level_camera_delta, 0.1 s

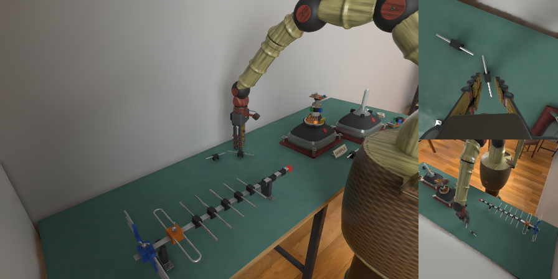R 123 602 1077, 0 100 0, 54 0 84, 34. Base. Camera 1432, -2 47 88, 100 5 0

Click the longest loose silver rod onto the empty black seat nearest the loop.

R500502500500498500500 B500500500
